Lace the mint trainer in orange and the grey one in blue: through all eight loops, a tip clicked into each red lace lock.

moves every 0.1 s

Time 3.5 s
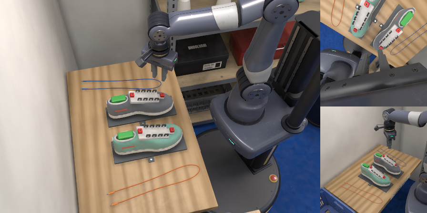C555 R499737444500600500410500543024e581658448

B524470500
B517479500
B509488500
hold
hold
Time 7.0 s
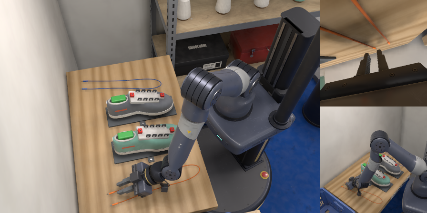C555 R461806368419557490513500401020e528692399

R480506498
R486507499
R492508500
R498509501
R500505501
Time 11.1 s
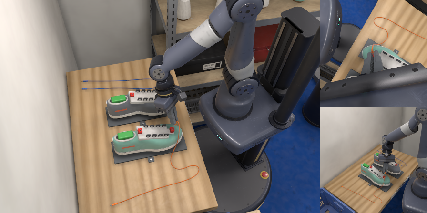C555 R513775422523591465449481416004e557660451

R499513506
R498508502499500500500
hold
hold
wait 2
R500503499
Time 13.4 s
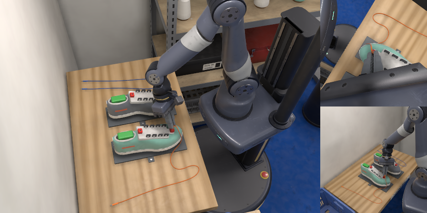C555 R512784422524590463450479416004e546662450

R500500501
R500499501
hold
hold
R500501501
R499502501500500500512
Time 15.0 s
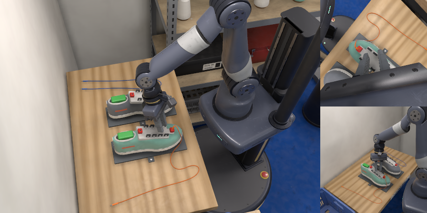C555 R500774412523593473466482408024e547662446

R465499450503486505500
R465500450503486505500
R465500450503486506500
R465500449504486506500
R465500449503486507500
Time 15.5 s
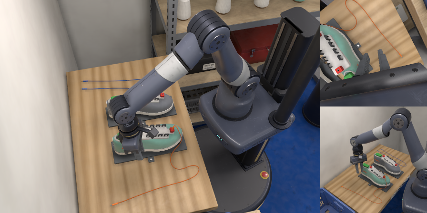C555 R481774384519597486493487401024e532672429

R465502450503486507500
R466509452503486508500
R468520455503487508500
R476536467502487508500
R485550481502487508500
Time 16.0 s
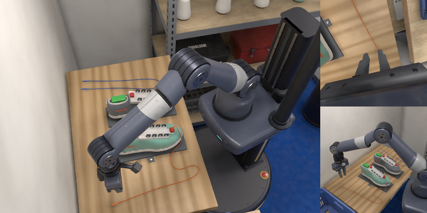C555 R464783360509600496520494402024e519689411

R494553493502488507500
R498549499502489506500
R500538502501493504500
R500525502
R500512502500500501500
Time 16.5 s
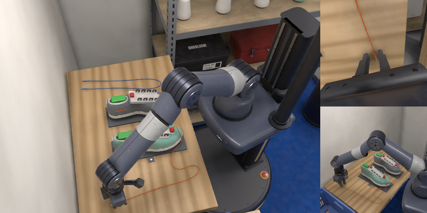C555 R463806358501600500535500406024e515699404

hold
hold
R501499501
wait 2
R501498502
hold
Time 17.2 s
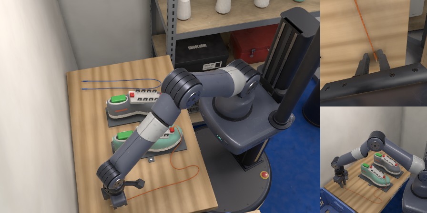C555 R463807358500600500535500406024e515700404

hold
hold
R502505501500501500500
R502510501
R502512501500501500500
R501511501
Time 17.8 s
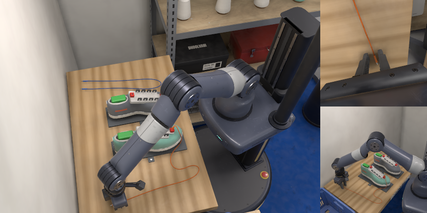C555 R463810358500600500534500406024e514701403

R501506501
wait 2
R500500501
R500499501
hold
R500499501500500500476
hold
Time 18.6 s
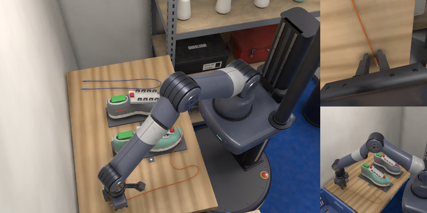C555 R463811358500600501534501406019e514702403

hold
hold
hold
hold
R501497501
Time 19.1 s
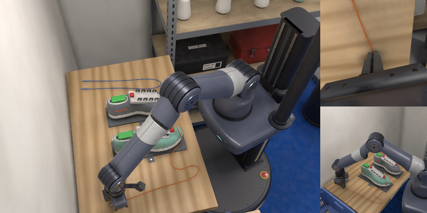C555 R463811358500600501534500406004e514702403

R502489501
R504479504499504501500
R513471512499516504500
R524468522499529506500
R532472528499536507500
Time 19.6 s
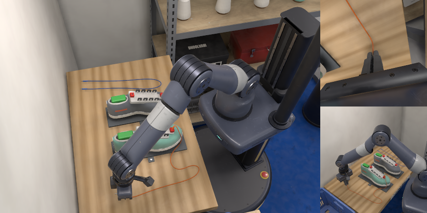C555 R470799364493600500505500400004e521690408

R536478532498538507500
R538481534496538506500
R538482534494537506500
R538483534493538506500
R539483535493538505500
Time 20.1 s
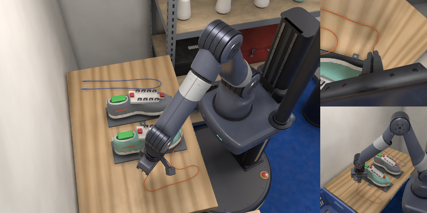C555 R490789382480598499440487421004e540670422

R538483535491537504500
R537484534489536504500
R534488533488534503500
R530493532489530502500
R518501524493520501500
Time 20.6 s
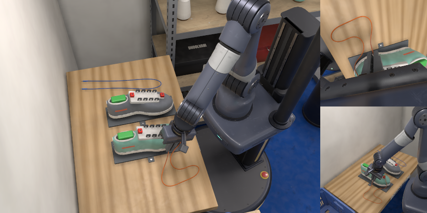C555 R508783399472596493408471473004e560660440

R508508516497510500500
R502507508499504500500
hold
R500500501
hold
R499500501
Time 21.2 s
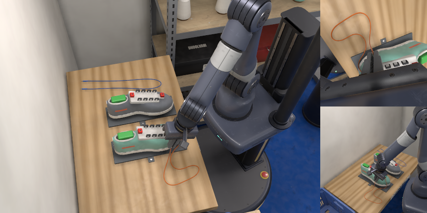C555 R510785402471596494407471479004e560660441

R497502502
R496504503
R496503506
R498501508
R498500510
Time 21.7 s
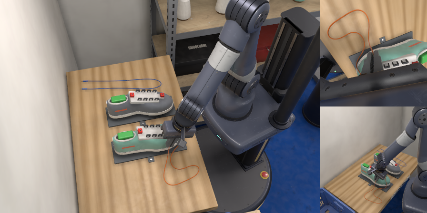C555 R508786404472596494407471479004e559660441

R497500512
R496500516501500500500
R496501518
R497500512
R499500504500500500510
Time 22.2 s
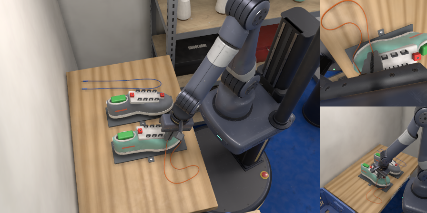C555 R506787411472596494407471478004e559660443

R500500501500500500508
hold
hold
R500498501
R502491500
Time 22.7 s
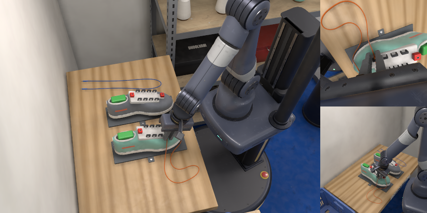C555 R506787411472596494407471478012e560660443

R505483500
R504484507
R500490515
R495499521
R493507520
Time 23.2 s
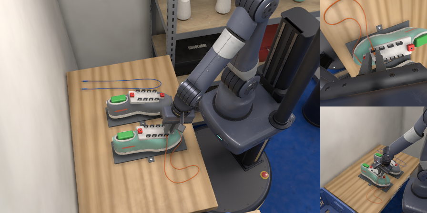C555 R507781415471596494407471478012e567658449

R493514509
R495517498
R497511496
hold
R500500500
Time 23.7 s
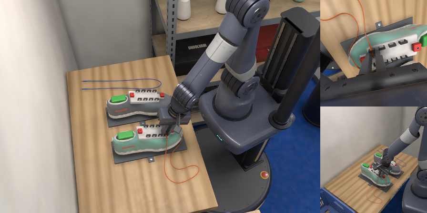C555 R505787418472596494407471478012e560659445

R500500500500500500488
hold
hold
hold
R500499502
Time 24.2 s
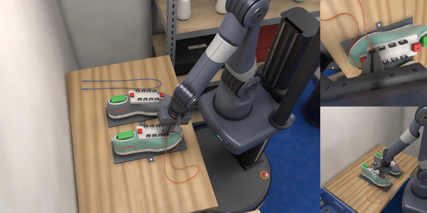C555 R505787418472596494407471478004e560660445

R498499509
R497500515
R497500511
R499500504500500500510
R500500502500500500509
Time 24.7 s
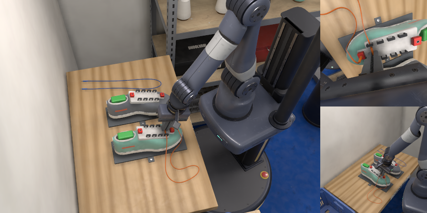C555 R504787421472596494407471478004e560659447

hold
hold
R498499500
R500499493
R502500487
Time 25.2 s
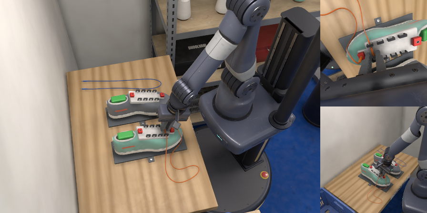C555 R504787420472596494407471478013e560659446

R503500489
hold
hold
R500500501500500500487
hold
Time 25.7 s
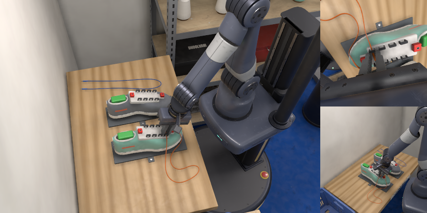C555 R505787418472596494407471478013e560659446

hold
hold
R499500502
R498500508
R496500514
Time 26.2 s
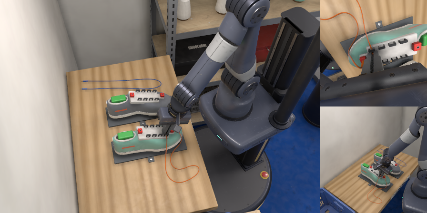C555 R505787419472596494407471478004e560659446

R497499512
hold
R500500502
hold
R500500502500500500510
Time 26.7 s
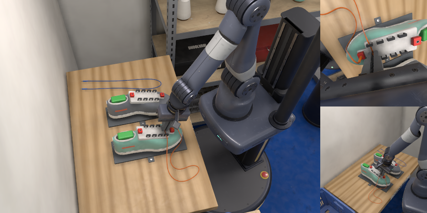C555 R504787421472596494407471478004e560659447

R500500502500500500508
hold
hold
R499498501
R502490500
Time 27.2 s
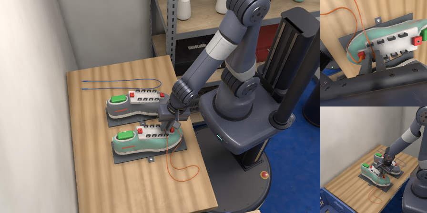C555 R504787421472596493407471478012e560659447

R505483501
R504484508
R500491515
R496500520
R494507519
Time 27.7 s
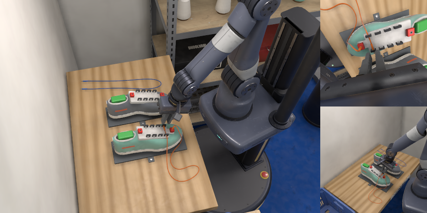C555 R505781425472596493407471478012e568658452

R493514509
R494517499
R497512496
R499504499500500500488
hold
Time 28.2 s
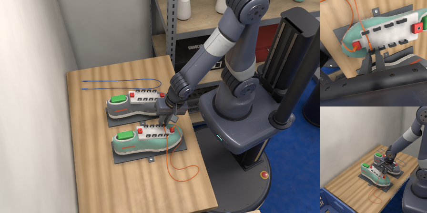C555 R502787428472596494407471478008e560659449

R500499500
hold
R500499501
R499499507
R498499512
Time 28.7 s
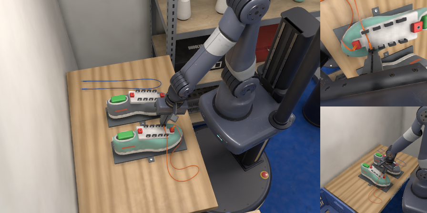C555 R502787429472596493407471478002e561659449

R497499515
R496497518
R498491522500503500500
R499481525499507500500
R501465522496513500500
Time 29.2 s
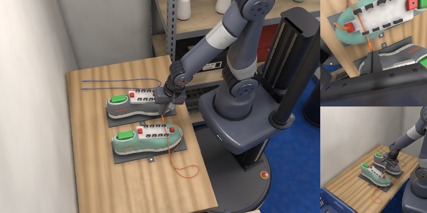C555 R501783439472596494406471483002e567658452

R503452515494519499500
R504444508494522498500
R504443503494522498500
R504443500494522498500
R504443499493522498500
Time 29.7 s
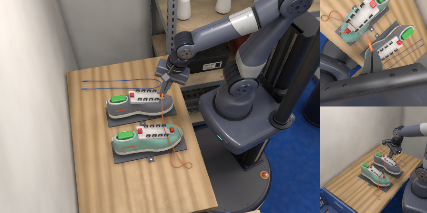C555 R503757444471596494406473519002e595661456

R503442498493522498500
R502441498493522497500
R502441498494522497500
R502443497494522497500
R502442497494523498500
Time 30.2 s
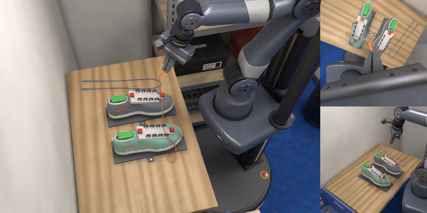C555 R505723442473596494423482562002e604664458

R501443497493523499500
R501442496493522499500
R500443496493522500500
R498444495491522505500
R498446495490521510500
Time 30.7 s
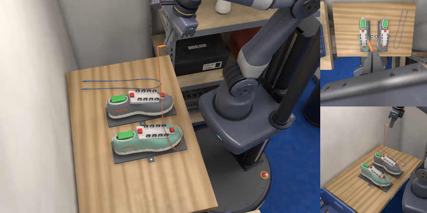C555 R505694441470595494452491587002e602663459

R498452496490518511500
R497465496490516510500
R498498495491517504500
R501532494492519498500
R502552493492522494500
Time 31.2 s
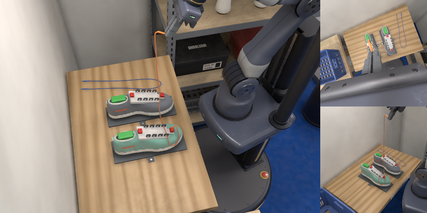C555 R505681438455589491486503599002e606665462

R502559492492525493500
R501563491491526493500
R501562492490526495500
R500562492490526496500
R499562492490527496500
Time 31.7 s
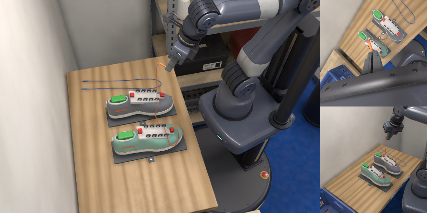C555 R506717433462592496538519591002e606665467

R498562493490527496500
R498561493490526497500
R497560494489526496500
R497560495489526496500
R496561495490526495500
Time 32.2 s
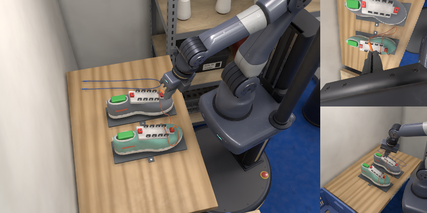C555 R505750429467594496577529557002e595661463

R496561494490525495500
R495556489491522496500
R496550484493518497500
R497537481496510498500
R498523482
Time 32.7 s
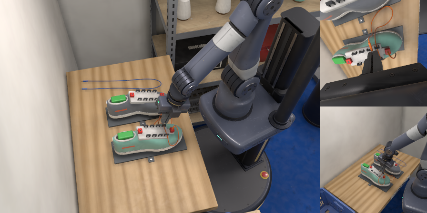C555 R503779423472596494593529522002e569658451

R499510489
hold
hold
hold
hold
R500500500
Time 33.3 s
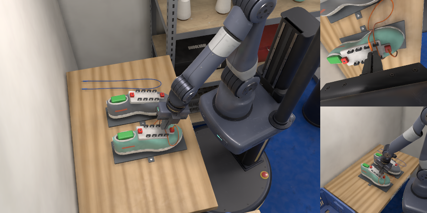C555 R503781420472596494593529522002e565659449

R500501500
R499504500500501500500
R498507500
R497508499
R498507500
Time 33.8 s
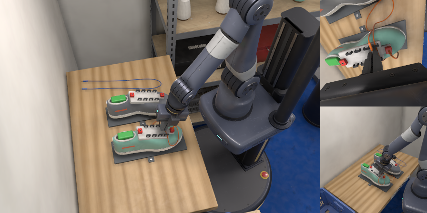C555 R502784419472596494593529521002e562659447

R498506500
R499505501
hold
R499500500500500500510
hold
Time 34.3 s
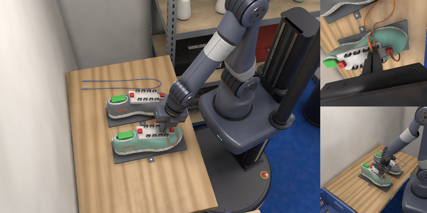C555 R502786419472596494593529521003e559660446

hold
hold
R502496501
R504490501
R503487506
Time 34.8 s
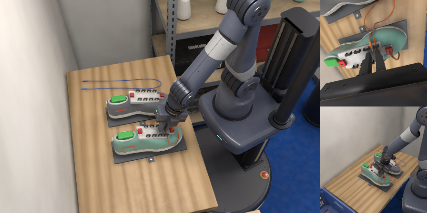C555 R502784419472596494593529521012e562659447

R500489515
R496496522
R493503524
R493509518
R494514507
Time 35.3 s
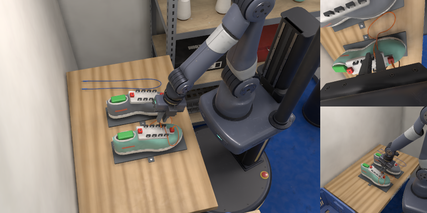C555 R500783429472596494593529521012e564659450

R496512500
R498506499
R500501500
hold
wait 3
R499500500
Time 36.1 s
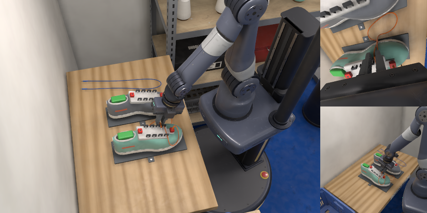C555 R499786429472596494593529521012e559659448

hold
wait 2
R500500501
R501500502
hold
R500500501
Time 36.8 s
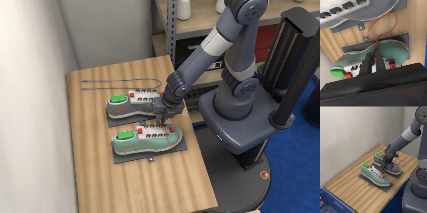C555 R499786429472596494593529521012e559659449

R500500500500500500488
hold
hold
hold
R499500502
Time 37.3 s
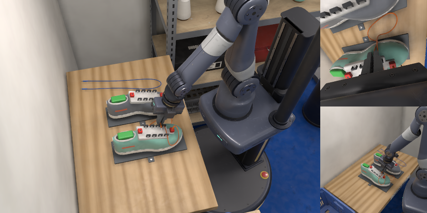C555 R499787429472596494593529521004e559659448

R498499509
R496498515
R495498517
R494498515
R492497507
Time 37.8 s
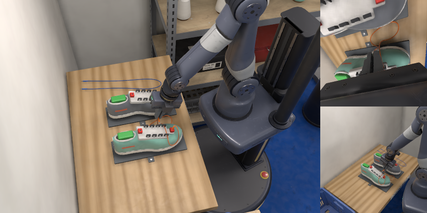C555 R497786435472596494593529521004e559659450

R491497498
R496498489
R502500483
R505501480
R505501481
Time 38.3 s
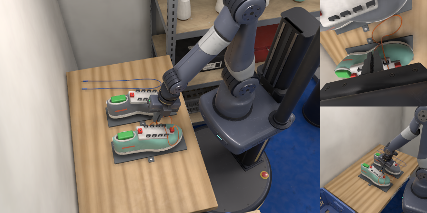C555 R496785429472596495593529521004e558660448

R503500489
R501500497499500500510
R500500500499500500508
hold
hold
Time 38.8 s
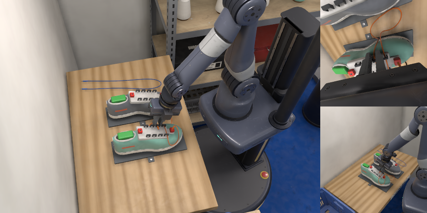C555 R497785426472596494593529521012e558660448

R501498501
R503491503
R505484504
R506484496
R506490486
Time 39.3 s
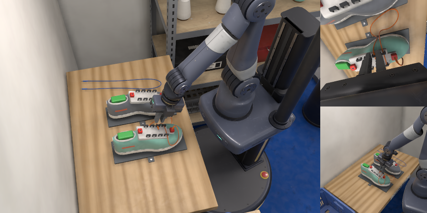C555 R499780425472596494593529521012e564659450

R504500480
R502508481
R498514490
R495516500
R495511504
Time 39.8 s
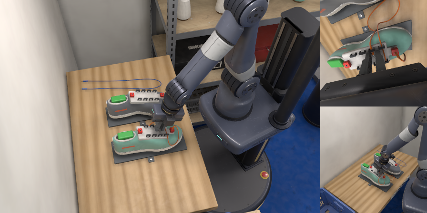C555 R498785420472596494593529521012e559660446

R498504502
hold
hold
R500500501500500500488
hold
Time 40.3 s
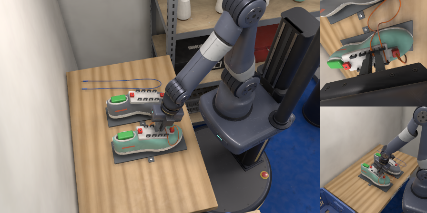C555 R498786420472596494593529521006e557660446

hold
hold
R500500500
R502500493
R503500486
